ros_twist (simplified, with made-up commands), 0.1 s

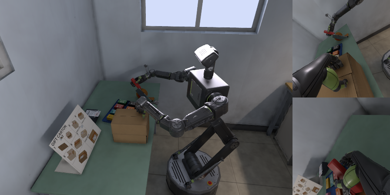R 442 -622 172, 73 68 -9, 57 -68 -47, 56, tips 15 11 124, 21 82 125, 4 82 125, -13 83 122, -28 84 110. L 471 -70 207, 1 -1 -100, 13 99 -1, 43, tips 14 -19 124, 21 -76 125, 4 -79 125, -13 -80 122, -28 -82 109. Base. Camera 712 1085 1177, -19 -80 -57, -97 23 -1

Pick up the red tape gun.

right_twist: {linear: {x: 0.057, y: 0.077, z: -0.001}, angular: {x: 0.00, y: 0.00, z: 0.00}}
right_gripper: {position: 0.056}
right_thumb: {thumb_x: 0.000, thumb_y: 0.000, thumb_z: 0.000}
right_index: {index_x: 0.000, index_y: 0.000, index_z: 0.000}
right_middle: {middle_x: 0.000, middle_y: 0.000, middle_z: 0.000}
right_ring: {ring_x: 0.000, ring_y: 0.000, ring_z: 0.000}
right_little: {little_x: 0.000, little_y: 0.000, little_z: 0.000}
left_twist: {linear: {x: 0.000, y: 0.000, z: 0.000}, angular: {x: 0.00, y: 0.00, z: 0.00}}
left_gripper: {position: 0.048}
left_thumb: {thumb_x: 0.000, thumb_y: 0.000, thumb_z: 0.000}
left_index: {index_x: 0.000, index_y: 0.000, index_z: 0.000}
left_middle: {middle_x: 0.000, middle_y: 0.000, middle_z: 0.000}
left_ring: {ring_x: 0.000, ring_y: 0.000, ring_z: 0.000}
left_little: {little_x: 0.000, little_y: 0.000, little_z: 0.000}
cmd_vel: {linear: {x: 0.000, y: 0.000}, angular: {z: 0.00}}
